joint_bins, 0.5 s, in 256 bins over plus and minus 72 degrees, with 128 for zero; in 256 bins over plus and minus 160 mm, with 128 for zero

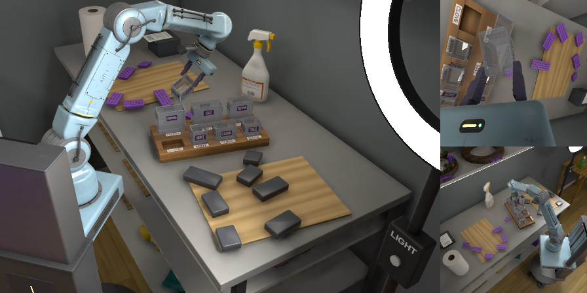R joints 35 30 -7 80 -28 127 -70, 441 -254 241, -22 52 -83, 37 83 42, 46. Torso joints 586. Base. Camera -869 -665 936, 79 17 -59, 23 -97 3

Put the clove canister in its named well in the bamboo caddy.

125 132 111 148 119 132 164 150 128 128 128 128
